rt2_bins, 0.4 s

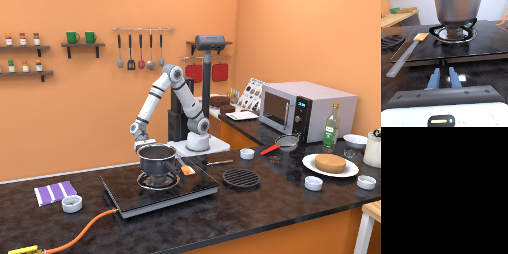R 318 -454 52, 90 -6 -43, -7 -100 0, 23. Base. Camera 1650 -1088 740, -79 51 -33, 54 84 2

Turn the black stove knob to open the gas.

0 131 128 126 128 128 128 215 128 128 128
